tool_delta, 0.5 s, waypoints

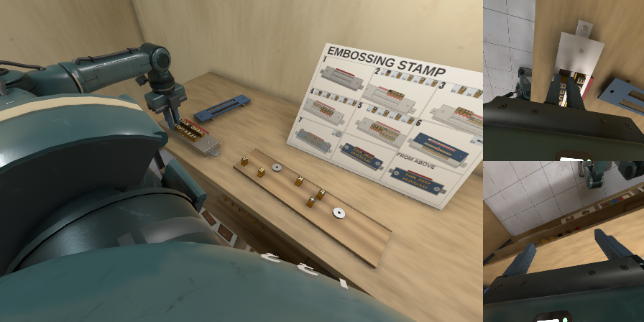R 438 186 -236, 0 100 0, -65 0 76, 110. L -226 404 550, -1 100 0, 64 1 77, 13. Base. Head 49 47. Camera 443, 0 73 68, 100 0 0

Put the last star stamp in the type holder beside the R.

R500500500 L499500500500500501515 B500501500 E498500
